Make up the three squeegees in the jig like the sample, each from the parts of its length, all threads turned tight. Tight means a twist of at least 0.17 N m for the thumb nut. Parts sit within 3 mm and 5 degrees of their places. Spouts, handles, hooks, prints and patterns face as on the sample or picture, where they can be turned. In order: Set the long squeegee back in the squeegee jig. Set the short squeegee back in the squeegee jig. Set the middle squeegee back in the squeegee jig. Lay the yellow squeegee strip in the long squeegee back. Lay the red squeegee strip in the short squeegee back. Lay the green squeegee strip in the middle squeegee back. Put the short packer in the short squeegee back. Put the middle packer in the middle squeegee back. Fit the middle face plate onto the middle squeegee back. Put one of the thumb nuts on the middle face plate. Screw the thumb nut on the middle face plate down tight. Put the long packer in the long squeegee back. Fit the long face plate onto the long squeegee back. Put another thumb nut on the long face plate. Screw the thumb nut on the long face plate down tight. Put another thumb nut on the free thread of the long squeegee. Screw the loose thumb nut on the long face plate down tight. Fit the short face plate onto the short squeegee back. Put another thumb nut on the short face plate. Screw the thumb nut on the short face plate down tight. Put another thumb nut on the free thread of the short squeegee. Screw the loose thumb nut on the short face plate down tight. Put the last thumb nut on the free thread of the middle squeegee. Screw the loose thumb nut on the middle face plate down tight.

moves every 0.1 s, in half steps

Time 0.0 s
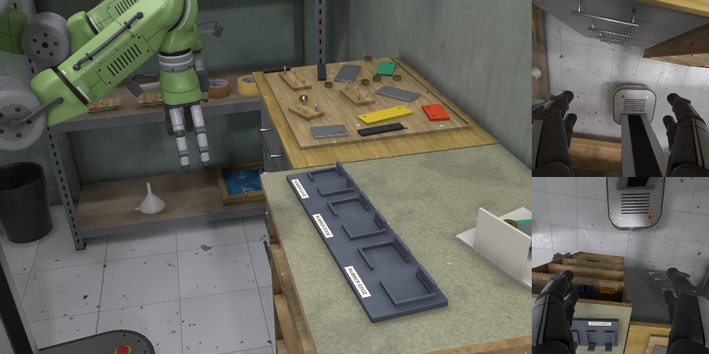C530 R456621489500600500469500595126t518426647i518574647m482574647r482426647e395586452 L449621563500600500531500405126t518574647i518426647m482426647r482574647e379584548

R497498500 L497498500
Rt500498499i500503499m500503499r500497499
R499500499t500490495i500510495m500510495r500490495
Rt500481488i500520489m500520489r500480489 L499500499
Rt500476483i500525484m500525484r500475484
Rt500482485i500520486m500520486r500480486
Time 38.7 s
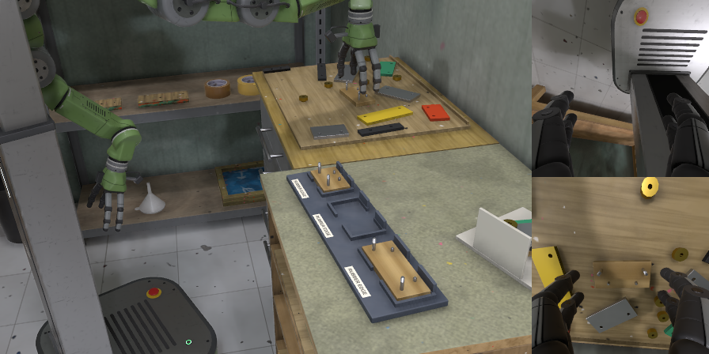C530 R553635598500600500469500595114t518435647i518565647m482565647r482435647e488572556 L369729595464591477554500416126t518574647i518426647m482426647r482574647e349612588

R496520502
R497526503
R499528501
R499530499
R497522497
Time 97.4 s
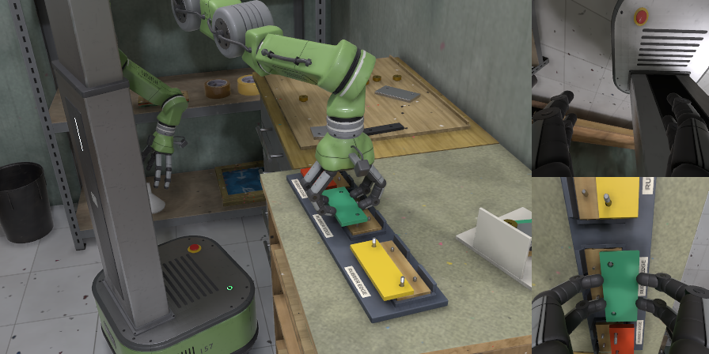C530 R527640458500600501403500475040t518472631i518528631m482528631r482473631e485577522 L395729651464591478554500416126t518574647i518426647m482426647r482574647e375612644

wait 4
R497498500
hold
R499498501
hold
hold
R499504501
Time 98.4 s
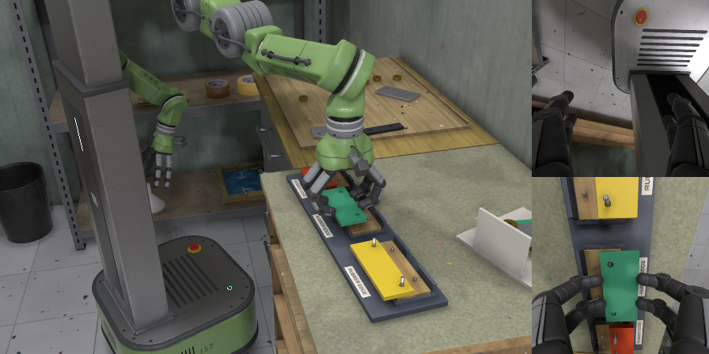C530 R527640458500600501403500475040t518472631i518528631m482528631r482473631e484577522 L395729651464591478554500416126t518574647i518426647m482426647r482574647e375612644

R499508501
R499514501i499486494m499486494r499513495
R500518503
R500516503
R499508501
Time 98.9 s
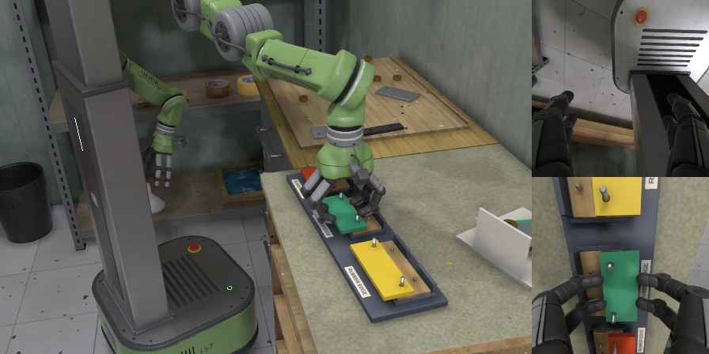C530 R527644457500600501403500474040t518472631i518528631m482528631r482473631e485578522 L395729651464591478554500416126t518574647i518426647m482426647r482574647e375612644

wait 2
R500502503
hold
Rt501507498i499489496m499489496r499510497
R500500503t500502499i500496499m500496499r500503499
Rt500499500i500501500m500501500r500499500
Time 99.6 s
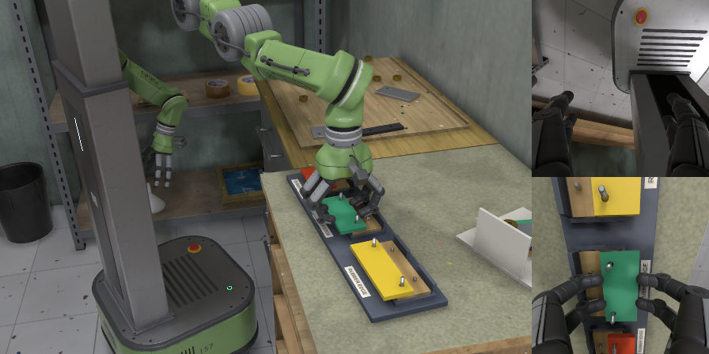C530 R527644458501600500403501475040t518472631i518528631m482528631r482473631e484579522 L395729651464591478554500416126t518574647i518426647m482426647r482574647e375612644

R500498500t500498500m500502500r500499500
R500496503t500497500i500503500m500503500r500498500
R500496503499500501500t500496500i500503500m500503500r500497500
R500492503t500495501i500504501m500504501r500496500
R499484501
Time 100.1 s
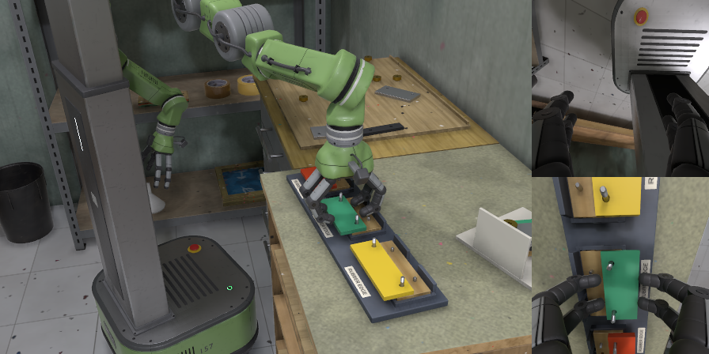C530 R527644458500600500403500475047t518468631i518531631m482531631r482470631e484578522 L395729651464591478554500416126t518574647i518426647m482426647r482574647e375612644

R499472501t500498501r500497501
R499458501t500501500
R499448501t500501500
R499452501
R499462501
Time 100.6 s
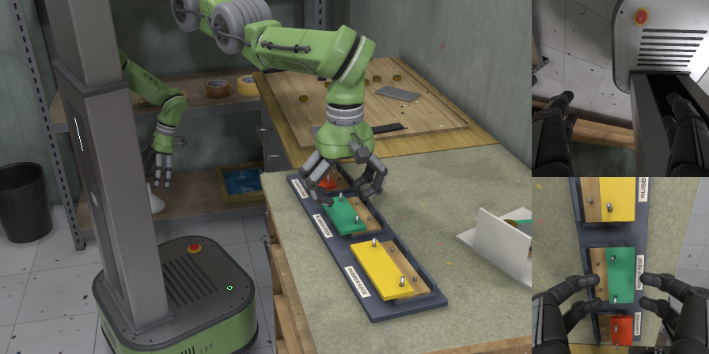C530 R527634458500600500403500475049t518467632i518533632m482533632r482467632e484575522 L395729651464591478554500416126t518574647i518426647m482426647r482574647e375612644

R499478501
hold
hold
hold
Rt500491504i500509505m500509505r500491505
Rt500469508i500532510m500532510r500468510
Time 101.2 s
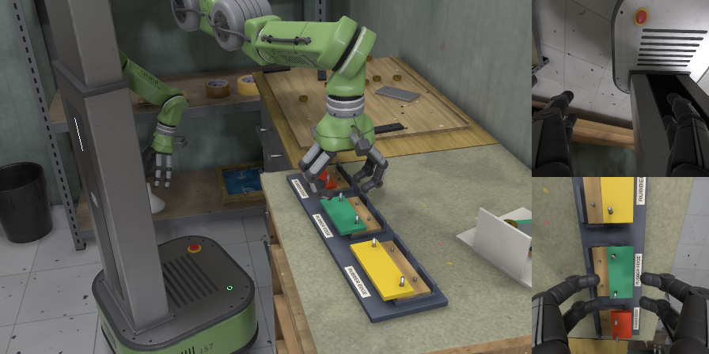C530 R527631458500600500403500475052t518466633i518534633m482534633r482466633e485573522 L395729651464591478554500416126t518574647i518426647m482426647r482574647e375612644

Rt500450503i500556503m500555503r500444503
Rt500444492i500559493m500558493r500442493
Rt500460488i500539489m500539489r500461489
Rt500479489i500520489m500520489r500480489
hold
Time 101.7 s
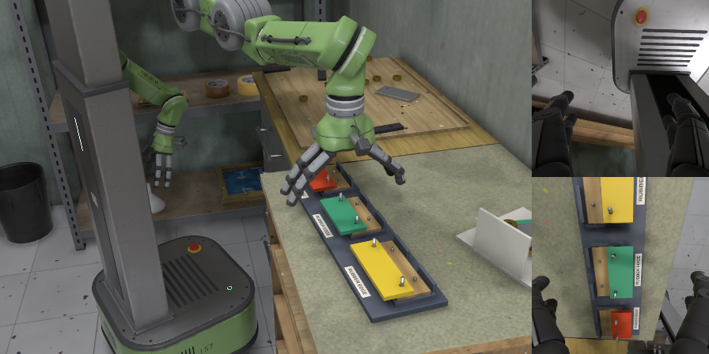C530 R527631458500600500403500475126t518401629i518599631m482599631r482401631e485573522 L395729651464591478554500416126t518574647i518426647m482426647r482574647e375612644

hold
R504498507t501503503i500497502m500497502r500503502
R510498518t501509508i500490506m500491505r500510506
R525496540501500501500t500513511i500487508m500487508r500513508
R541494567503500500500t500512509i500487508m500487508r500513508
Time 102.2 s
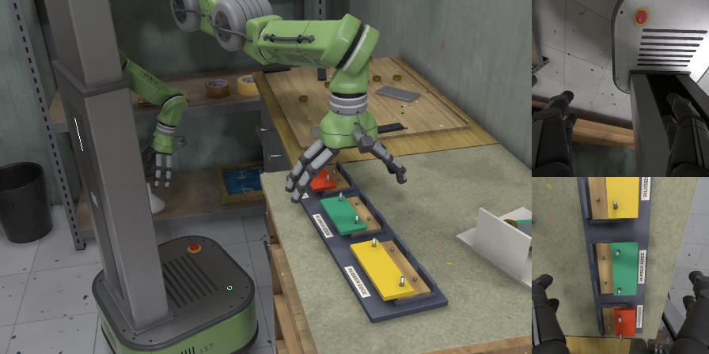C530 R529631461500600500403500475126t519408635i518593634m482593635r482407635e485574524 L395729651464591478554500416126t518574647i518426647m482426647r482574647e375612644

R559494598503500500500t500511508i500489507m500489508r500511507
R569492624504502501500t500510507i500488508m500489508r500512508
R568492643506502503500t500509506i500489507m500489507r500511507
R564492653507500501500t500509505i500489506m500487505r500510506
R556492659507500501500t500508503i500489504m500486503r500511504
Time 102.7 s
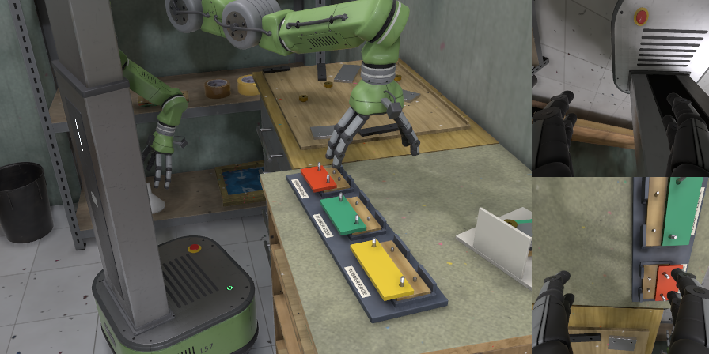C530 R546629493499600503403500475126t519423645i518577645m482576645r482423645e489578540 L395729651464591478553500416126t518574647i518426647m482426647r482574647e375612644

R548492662507502501500t500507502i500489502m500489502r500511502
R538494663507502501500t500506500i500489500m500489500r500511500
R529494663507500501500t500505500i500488500m500488500r500511500
R519494662507500501500t500505500i500489500m500489500r500511500
R511496665507500501500t500509500i500490500m500496500r500511500
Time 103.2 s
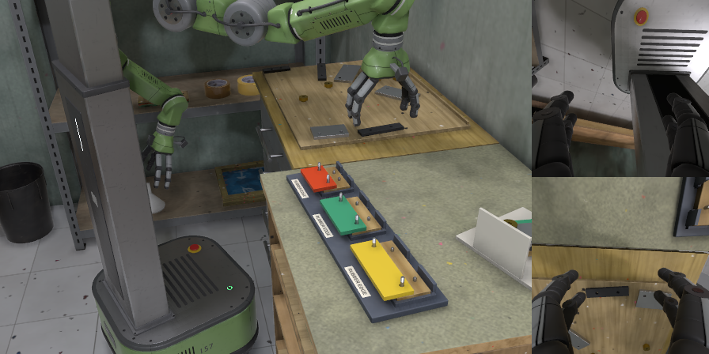C530 R556628534498600508403500476110t519434647i518560647m482557647r482440647e487582558 L395729651464591478553500416126t518574647i518426647m482426647r482574647e375612644

R500498666507502501500t500510500i500495500m500496500r500504500
R491498663507502501500t500509500i500496500m500497500r500504500
R483498660507500501500t500503500m500499500e474512547
R475498656507500501500i500490500m500492500r500510500e473512543
R467500654507500501500i500499500m500499500r500501500e471510539
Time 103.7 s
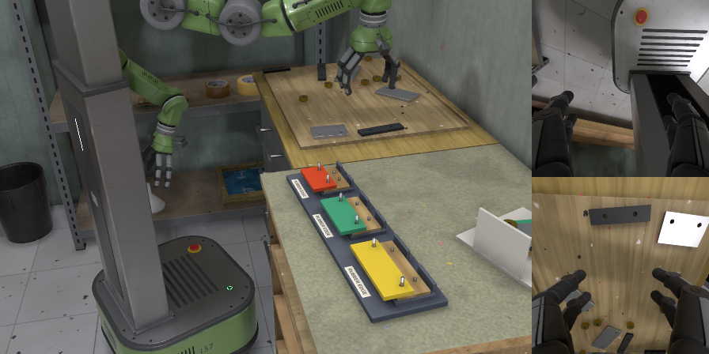C530 R553627576497599512403500477092t518444647i518552647m482553647r482448647e481585571 L395729651464591478553500416126t518574647i518426647m482426647r482574647e375612644

R458502651507502501500t500502500i500499500e470512535
R451504647507502501500t500504500i500504500e470514532
R444506643509500503500 Le503498500
R437506636509500503500
R432506629507500501500
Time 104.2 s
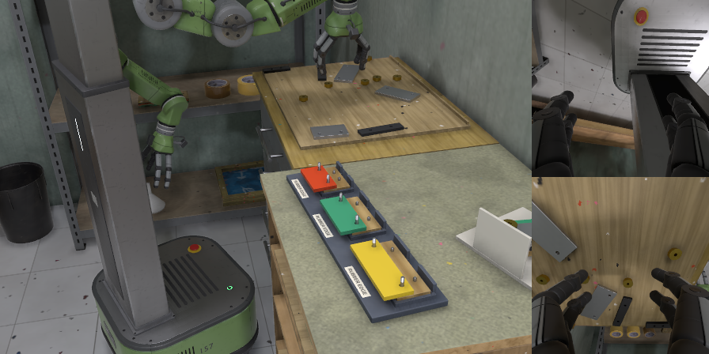C530 R541628613496599516403500478089t518447647i518552647m482552647r482448647e473589580 L395729651464591477554500416126t518574647i518426647m482426647r482574647e375612644

R427508623507500501500
R422508616507500501500
R416508611509502503500
R415510604
R412510595506500503500
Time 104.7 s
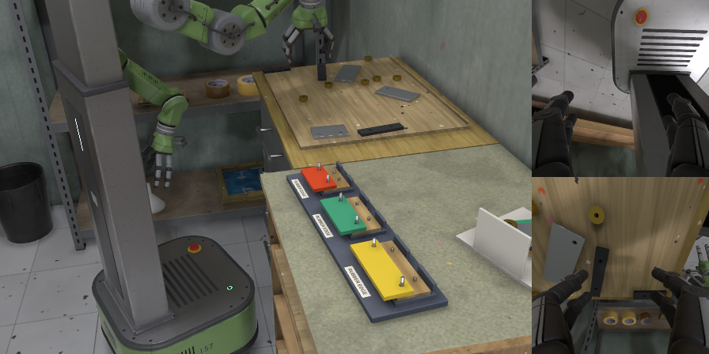C530 R521631643496598521402500479089t518447647i518552647m482552647r482448647e467596585 L395729651464591478554500416126t518574647i518426647m482426647r482574647e375612644

R416510585507500501500
R421508571507500501500
R432506557506500503500
R449506539
R464504526504500501500
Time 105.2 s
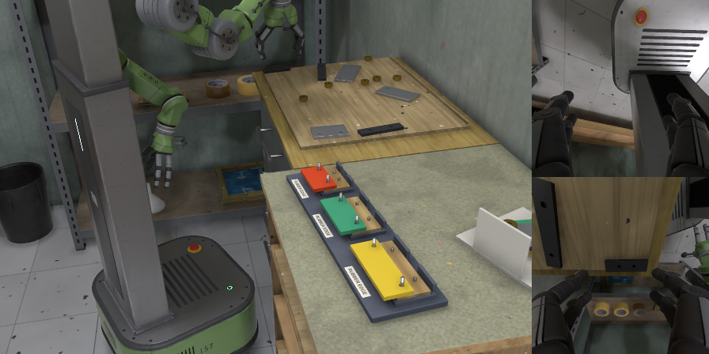C530 R502633661495597524402500479089t518447647i518552647m482552647r482448647e463600588 L395729651464591477554500416126t518574647i518426647m482426647r482574647e375612644

R481502515
R492500506
hold
hold
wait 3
R498500496
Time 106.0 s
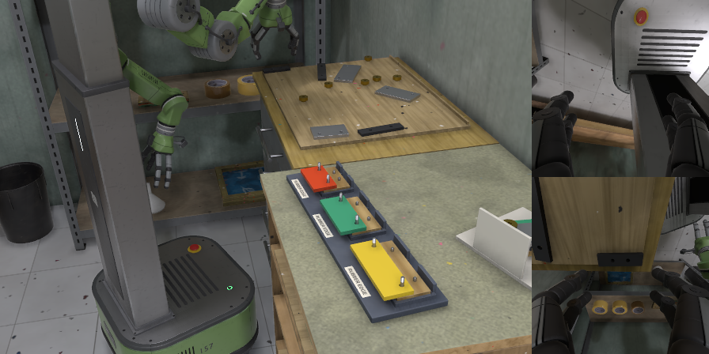C530 R500633663495597525402500479089t518447647i518552647m482552647r482448647e462601588 L395729651464591477554500416126t518574647i518426647m482426647r482574647e375612644

hold
hold
hold
R499506501500502500500
R500514503
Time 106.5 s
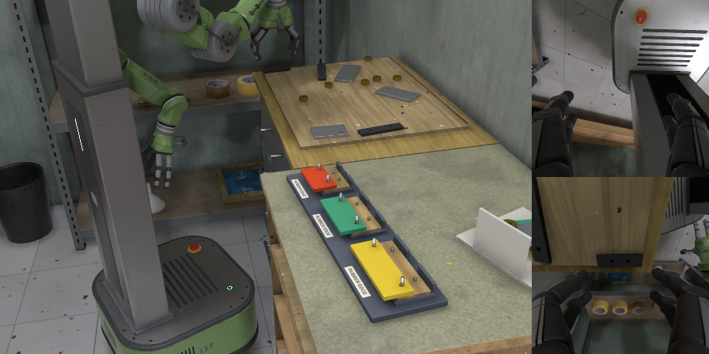C530 R499634663495597525402500479089t518447647i518552647m482552647r482448647e462601588 L395729651464591477554500416126t518574647i518426647m482426647r482574647e375612644

R500524503
R499530501
R500534500
R500532500
R499526499
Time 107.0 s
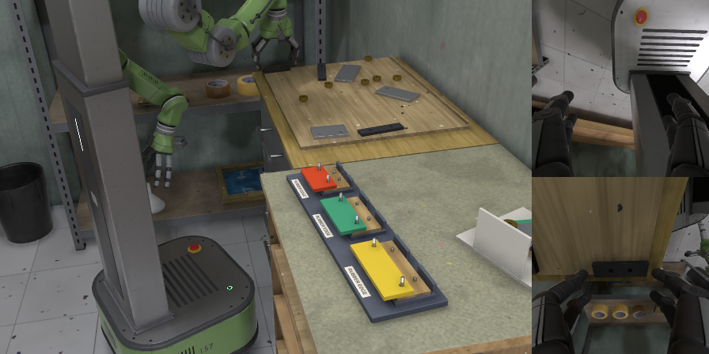C530 R500642663495597525402500480089t518447647i518552647m482552647r482448647e461604587 L395729651464591477554500416126t518574647i518426647m482426647r482574647e375612644

R499518499
hold
hold
Rt500504500i500497500m500498500r500502500
Rt500506500i500492500m500492500r500508500
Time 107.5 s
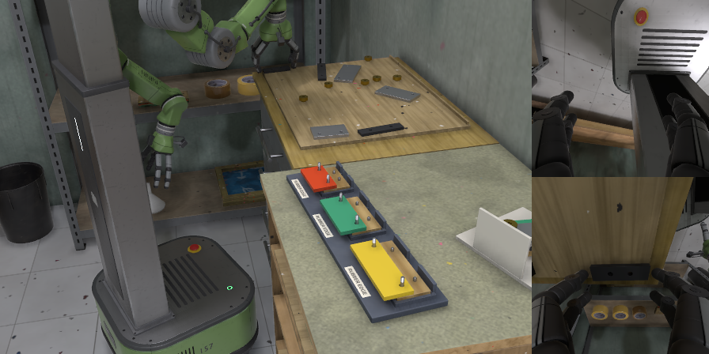C530 R500643663496597525402501480088t518448647i518551647m482552647r482448647e461605586 L395729651464591477554500416126t518574647i518426647m482426647r482574647e375612644

Ri500490500m500490500r500510500
Ri500495500m500495500r500504500
Rt500504500i500496500m500495500r500505500
Rt500502500
Ri500496500
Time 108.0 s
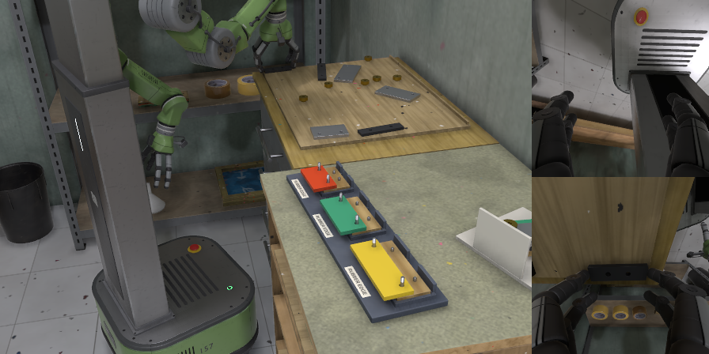C530 R500643663496597525402501479080t518449647i518545647m482543647r482457647e461605586 L395729651464591477554500416126t518574647i518426647m482426647r482574647e375612644

R499492499t500504500i500494500m500496500r500504500
R499478499t500505500i500494500m500496500
R501462499t500506500r500503500
R503452497t500505500
R511450494500504500500i500494500
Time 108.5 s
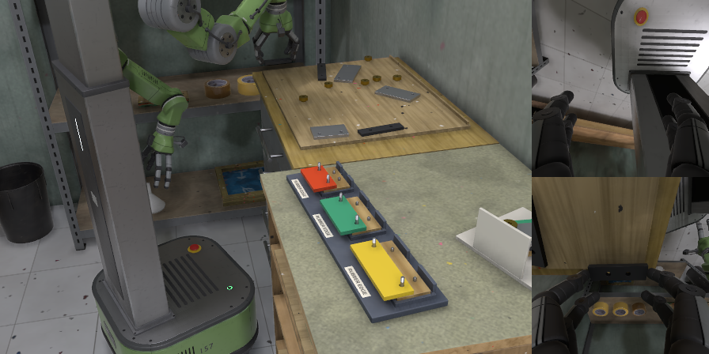C530 R500636663495597526402500480078t518450646i518545647m482539647r482461647e462602587 L395729651464591477554500416126t518574647i518426647m482426647r482574647e375612644

R524456487500506500500
R549470472500512500500
R575482456500520500500
R602490434500528500500
R615490417500532500500
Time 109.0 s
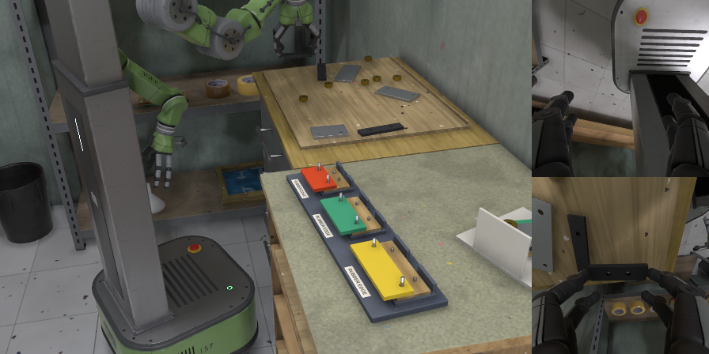C530 R518630652499596526400500497078t518450646i518545647m482539647r482461647e466600587 L395729651464591477554500416126t518574647i518426647m482426647r482574647e375612644

R618490400500536500500
R612490388499536499500
R603492377499536499500
R596494370499536499500
R584494362499536499500
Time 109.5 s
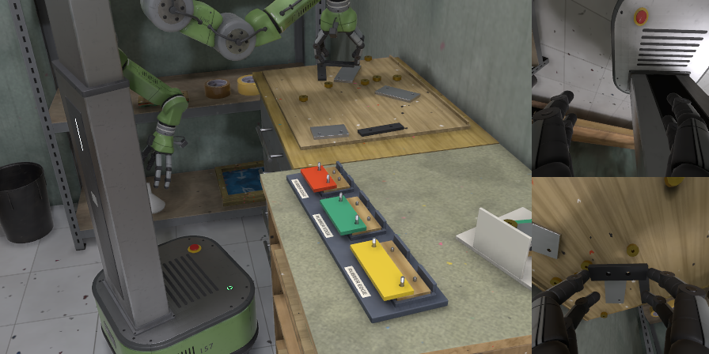C530 R546628622507596526404499528078t518450646i518545647m482539647r482461647e474598582 L395729651464591477554500416126t518574647i518426647m482426647r482574647e375612644

R573496357499536499500
R560498350499538499500
R550498343497538500500
R537500339497536500500
R526502337497536500500
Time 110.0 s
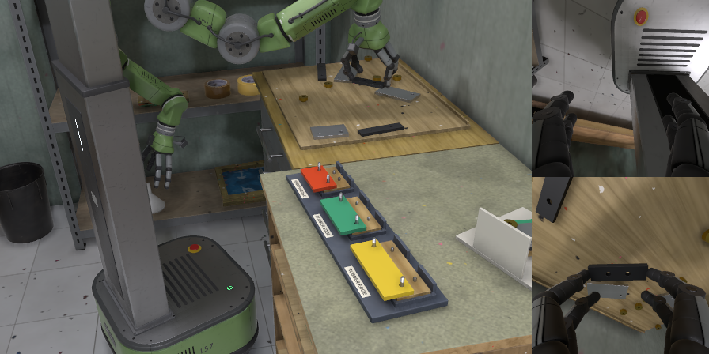C530 R559627582514596522418499557078t518450646i518545647m482539647r482461647e479596572 L395729651464591477554500416126t518574647i518426647m482426647r482574647e375612644

R510504336499536499500
R498504335499536499500
R483506332497536500500e492494456 Le500502500
R471506334497536500500e492494456
R457508337497536500500e486498456
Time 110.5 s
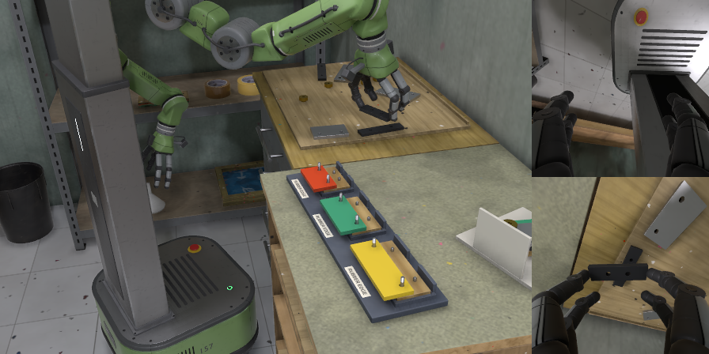C530 R557629539521596517440499580078t518450646i518545647m482539647r482461647e479595561 L396729651464591478554500416126t518574647i518426647m482426647r482574647e375612644

R445508343497536500500e485502458
R433510347497536500500e481502459
R425512359497536500500e479502461
R425510379497532500500e478498468 Le504498501
R430508403497526500500
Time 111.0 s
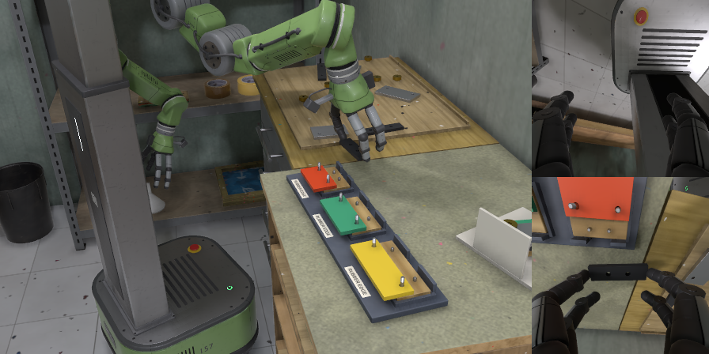C530 R539631502525596510466499594078t518450646i518545647m482539647r482461647e474596550 L395729651464591478554500416126t518574647i518426647m482426647r482574647e375612644

R445506431499518501500
R459504453499514501500
R475500474
R487500488497504500500
hold
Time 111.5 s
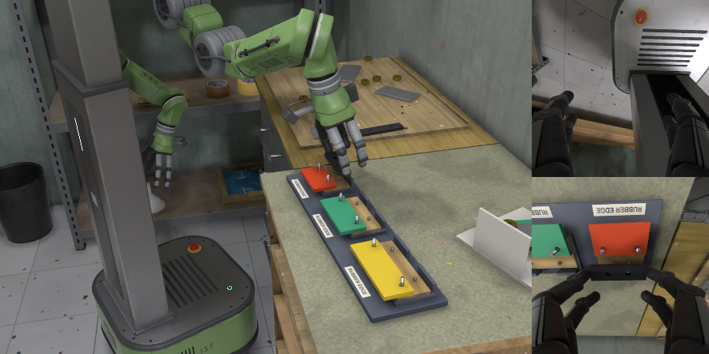C530 R531633493526596507475500597078t518450646i518545647m482539647r482461647e471595547 L395729651464591478554500416126t518574647i518426647m482426647r482574647e375612644

hold
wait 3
R499496504
hold
R499498504
hold
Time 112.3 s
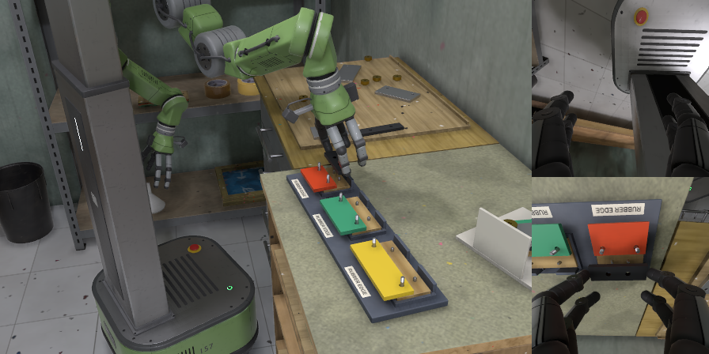C530 R532632493525596506475500597078t518450646i518545647m482539647r482461647e471596547 L395729651464591478554500416126t518574647i518426647m482426647r482574647e375612644

hold
R500502503
R499508504
R497516506
R497522506
